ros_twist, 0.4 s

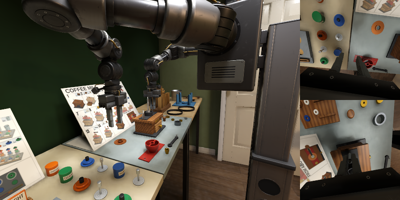R 501 -50 993, 0 0 -100, -98 -18 0, 12. L 408 350 1032, 0 0 -100, 6 -100 0, 39. Base. Camera -33 698 1227, 58 -79 -19, -81 -59 -4

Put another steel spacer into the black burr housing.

right_twist: {linear: {x: 0.000, y: 0.000, z: -0.017}, angular: {x: 0.00, y: 0.00, z: 0.00}}
right_gripper: {position: 0.007}
left_twist: {linear: {x: 0.000, y: 0.000, z: 0.000}, angular: {x: 0.00, y: 0.00, z: 0.00}}
left_gripper: {position: 0.039}
cmd_vel: {linear: {x: 0.000, y: 0.000}, angular: {z: 0.000}}
